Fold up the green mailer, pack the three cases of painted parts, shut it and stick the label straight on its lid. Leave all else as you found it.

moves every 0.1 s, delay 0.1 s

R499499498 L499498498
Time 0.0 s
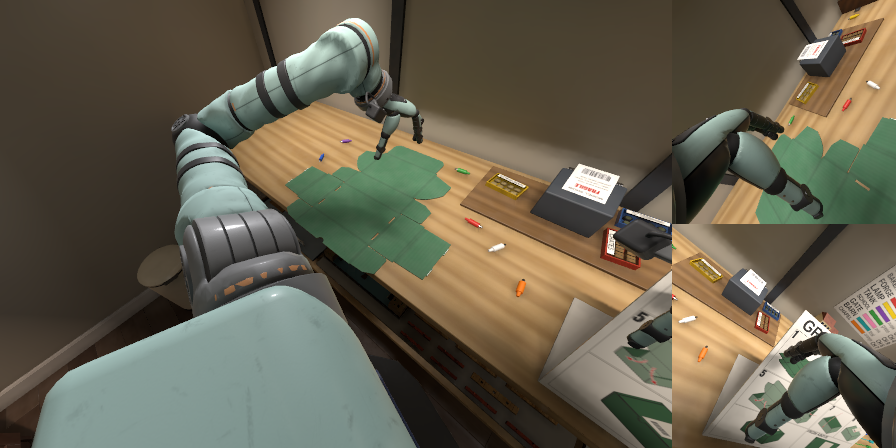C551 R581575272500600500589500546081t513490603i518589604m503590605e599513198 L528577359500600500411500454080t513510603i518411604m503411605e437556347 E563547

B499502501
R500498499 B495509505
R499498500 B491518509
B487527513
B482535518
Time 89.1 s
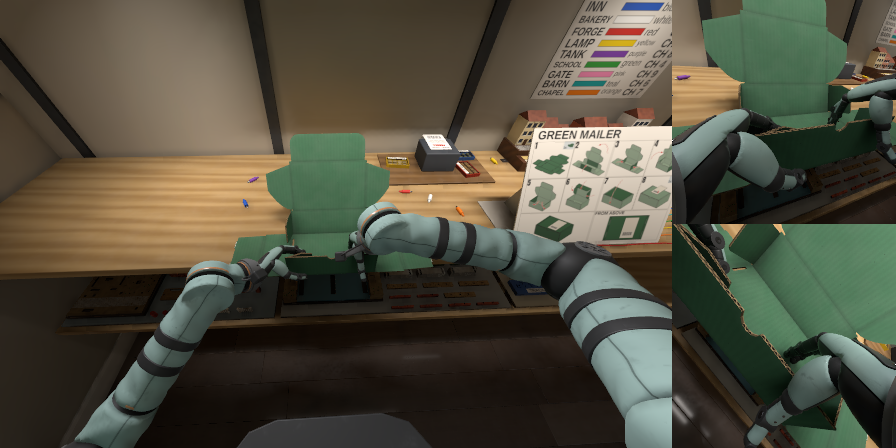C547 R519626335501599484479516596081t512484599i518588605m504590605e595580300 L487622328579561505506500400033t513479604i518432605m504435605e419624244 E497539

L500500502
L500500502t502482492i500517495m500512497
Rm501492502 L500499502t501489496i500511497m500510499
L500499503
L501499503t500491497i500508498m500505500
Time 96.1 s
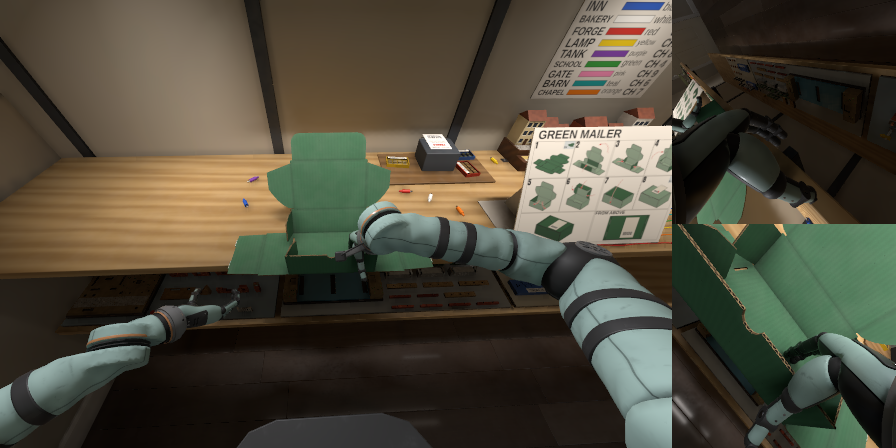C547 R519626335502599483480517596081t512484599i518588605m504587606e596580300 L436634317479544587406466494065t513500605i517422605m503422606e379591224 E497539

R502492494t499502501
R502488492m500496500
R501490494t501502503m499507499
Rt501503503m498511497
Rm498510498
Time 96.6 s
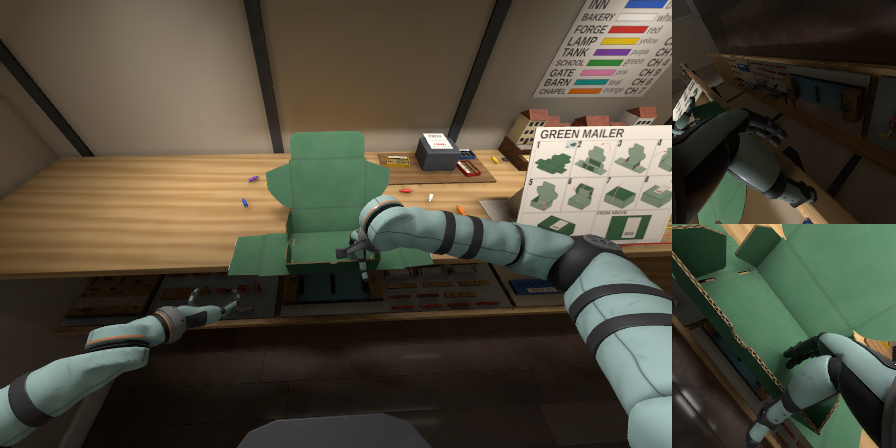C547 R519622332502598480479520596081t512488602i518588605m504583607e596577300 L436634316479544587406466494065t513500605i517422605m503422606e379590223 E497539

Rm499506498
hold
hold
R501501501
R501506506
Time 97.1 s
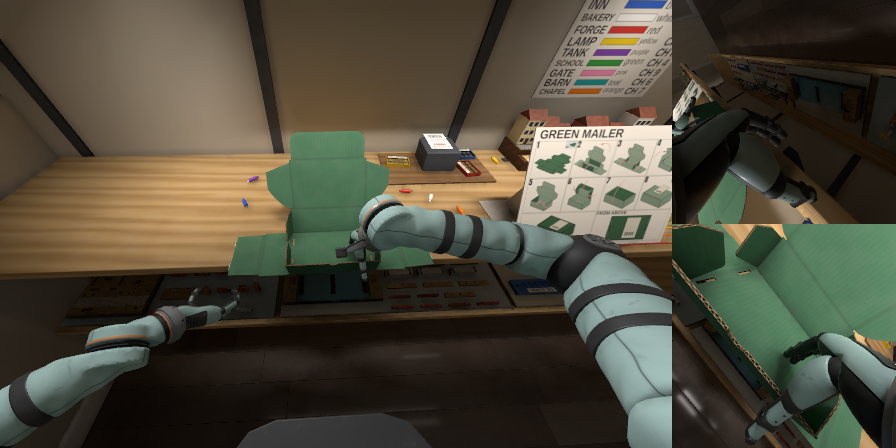C547 R519623332502598479479521596081t512489603i518588605m503589605e596577300 L436634316479544587406466494065t513500605i517422605m503422606e379590222 E497539

R500508507t501501501
R501508504
R501508500
R501508499t500502500
R501509499m500501501
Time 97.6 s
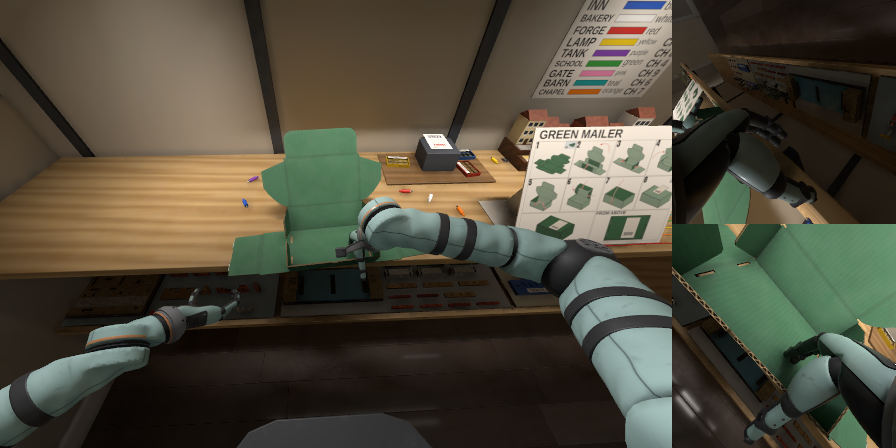C547 R519626335502598480479520596081t513488603i518588605m503589604e595579300 L436634316479544587406466494065t513500605i517422605m503422606e379590223 E497539

hold
Rt500506502
Rt501508503
Rt501509503
R501508500496501499500t501509502m501499501
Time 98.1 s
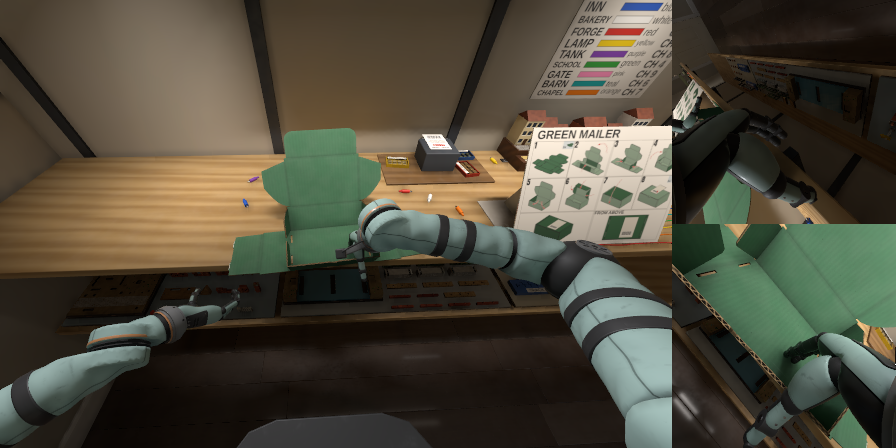C547 R519626335501598481479519596081t513485601i518588605m503591605e595580301 L436634317479544587406466494065t513500605i517422605m503422606e379591224 E497539

R500507499493501499500t500508502m501498502
R499506497492502499500t500506502
R498506494491504499500t500503501
R497507490492505499500t500499499m501495502
R497507487494505499500t500496498m502493503
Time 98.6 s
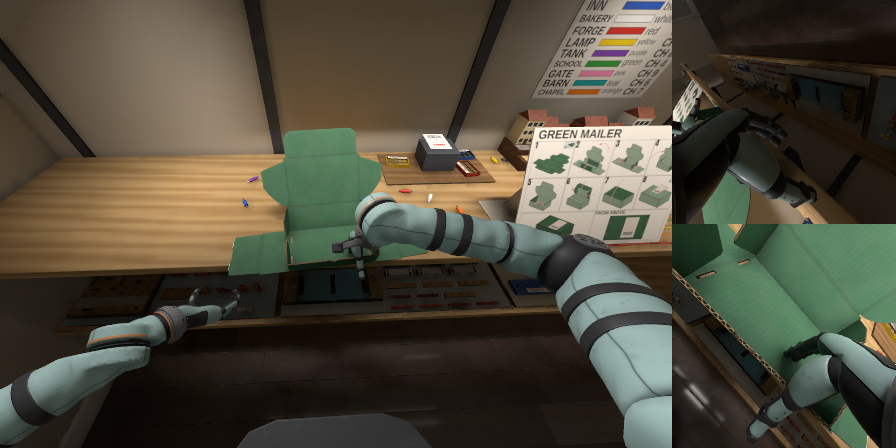C547 R518625334501597474484526595081t512490602i518588605m502595604e594578301 L436635317479544587406466494065t513500605i517422605m503422606e379591223 E497539

R498508486495504500500t500497500m503489504
R499508487495503501500t500499502m504485505
R499507490494502500500t501501502m504480506
Rt501502501m504476506
R500507494m503474506
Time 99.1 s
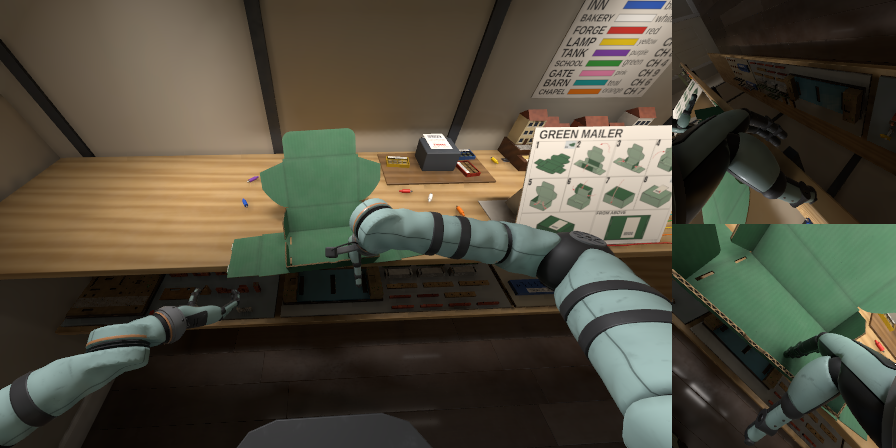C547 R517625330500597474491526596081t513488603i518588605m502602602e593577302 L436634316479544587406466494065t513500605i517422605m503422606e379590223 E497539

Rm503471505
Rm502473504
Rm501475503 L501496506501499500500
L500493517501496501500
L500491524502495501500e508514516
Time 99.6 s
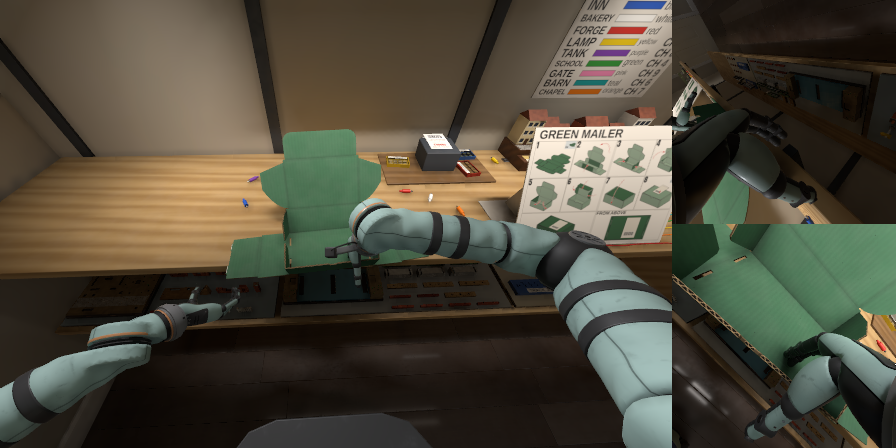C547 R517625329500596473490527596081t513490603i518588605m505578606e593577302 L436634318478543587406466493065t513500605i517422605m503422606e379591224 E497539

Rm500497502 L501490525502495500500e509514516
Rm500503501 L501485519502496500500
Rm499506501 L503477510
Ri501500500m499509501 L505471504
Rm499513500 L505469503i500499500m500499500
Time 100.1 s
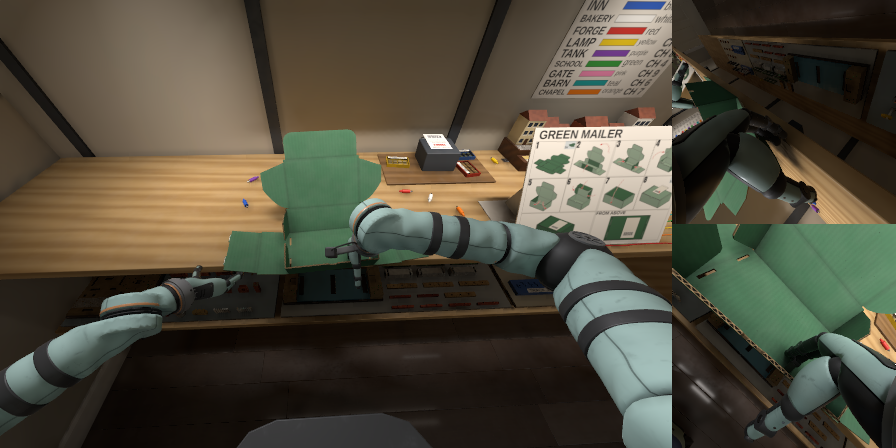C547 R517626329500596471490529595078t513490603i517590604m505572607e593577302 L436625328472541587407466486065t513500605i517422605m504422606e382595232 E497539

Rm498516500 L508470503499500498500t500502500i500498500m500497500
Ri501499501m498520499 L513472503497499495500m500497499
Rm498523498 L516472504497499493500
Ri501498501m498526497 L517472504497499492500i500499500m499498499
Rm498528495 L519476504495498491500t500505500i500495500m499493500
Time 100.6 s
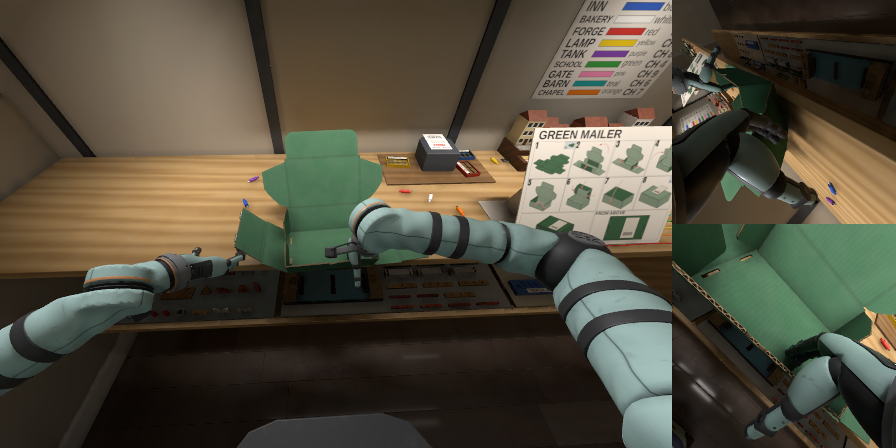C547 R517625329500596471490529595081t513490603i518591603m504575606e593577302 L442610330474546585405473486069t513502604i517420605m504420605e380588240 E497539

Ri501497501m498529494 L522481504492498488500m499493500e507501521
Ri501497501m498530494 L524484505491499486500m499493500
Rm499529493 L523486505491499486500
Ri499500500m499525494 L524490505490499486500t500502499i500497499
Rm500522494 L526495504490500485500m501500500
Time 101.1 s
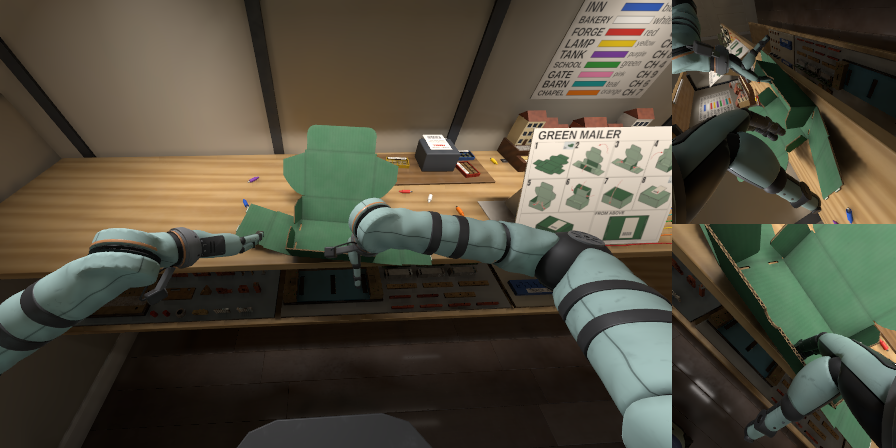C547 R517625329500596472490528595081t513490603i519590604m502590604e592577302 L453602332485563576401494485080t513507604i517415605m503412605e383588252 E497539

Rm500521495 L528498504491501485500i500498500
L528500505491501485500t500500501m501502500
L524502507489501486500t500496501i500505501m500506501
Ri500497501m501519495 L518504509488503488500t500492502m500502501
L514505511487504490500t500483502i500510502m500504501e510503513
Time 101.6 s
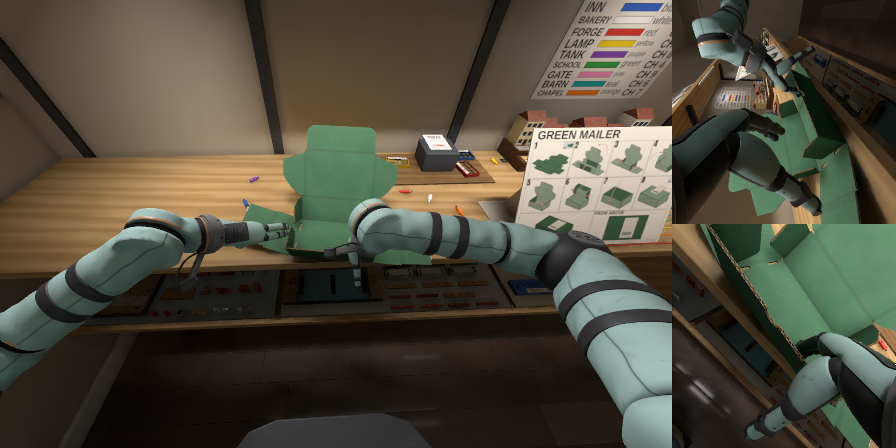C547 R517625329500596472490528596081t513489603i518590604m503591604e592577303 L468602335505578562403518485079t512507604i517416606m504415605e389592261 E497539

Rm501519495 L514505511487504490500t500498500i500501500m500502500e511503514
Ri499497501m501519496 L514505511487504490500t500496501i500504501m500503500
R502508500m501518496 L514506511486504490500t501489501i500509501m500506500
L512507513487504491500t500501499i500501499m500504500
Ri500497501 L510509516489504494500t500504498m500504500
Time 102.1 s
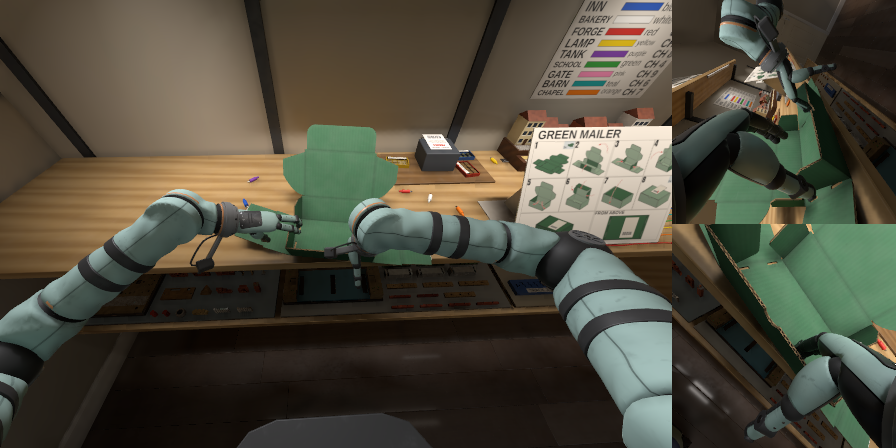C547 R517625329500596473490527596081t513489603i517589604m503590605e592577303 L476606341527589537407534486056t513492607i517426607m504421606e397593270 E497539

R502508500496500501500 L508511518490504496500i500496498m500503499
L507511519490503497500t500503498i500500499
Rm501518496 L503506513493502498500t500499500i500502500m500501500
L496498505497501499500t501486500i500510500m500505500
Ri500498500 L493495500t500496500i500503500m500501500
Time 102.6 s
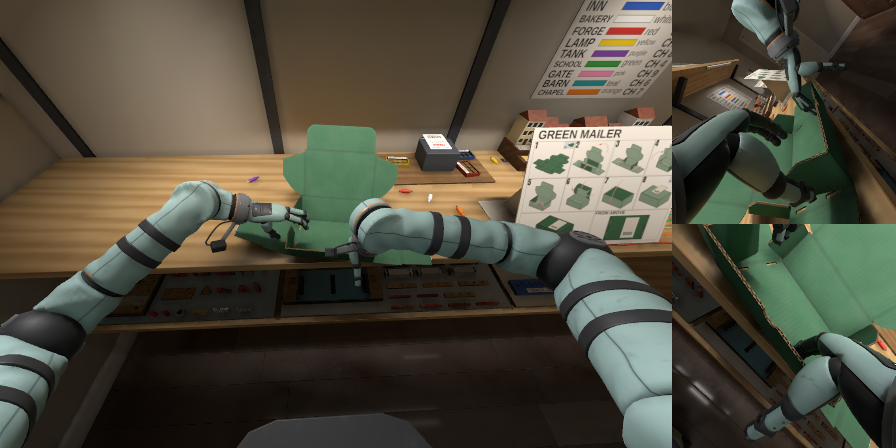C547 R517625329500596473490527596081t513490603i518588604m503590606e593577302 L478610347534591523408537486060t513497605i517425605m504424605e403592277 E497539

Rm501519495 Lt500501500i500499500m500499500
Lm500498500
hold
Ri500497501
Ri500495502m501518495
Ri500494502 L500500501
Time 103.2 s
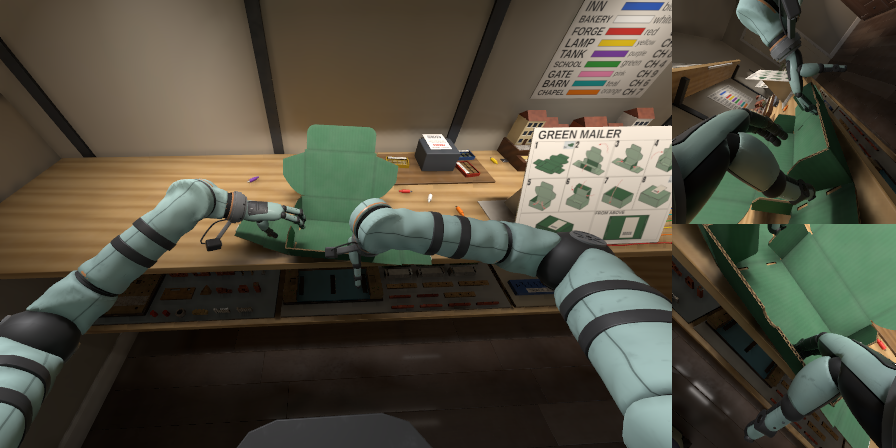C547 R517625329500596473490527596081t513490603i518588604m504590606e593577302 L477610347534591523408537486061t513497605i517424605m504424605e402592277 E497539

Ri500493502 L500500502
Ri500493502 L500500502
Ri500493501
Ri500492501m501519494
hold
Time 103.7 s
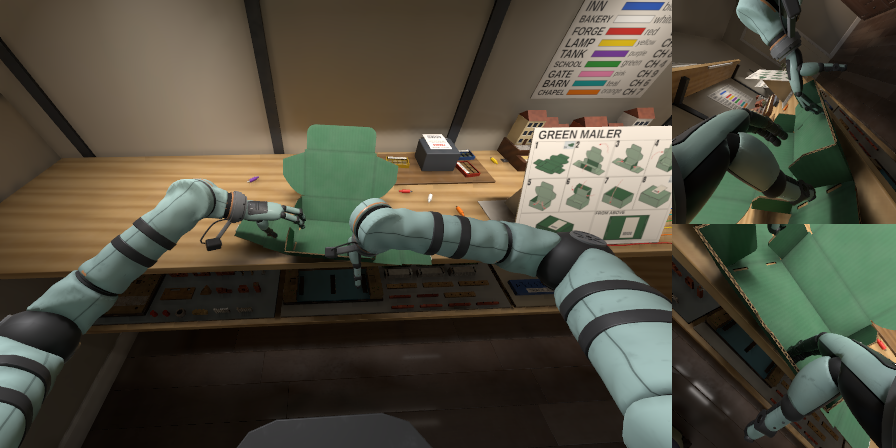C547 R517625329500596473490527596081t513490603i518586605m504589606e593577302 L477610347534591523408537486061t513498605i517424605m504424605e402592277 E497539

Ri499491502
Ri499489503
Ri499488503
Ri500489502
hold
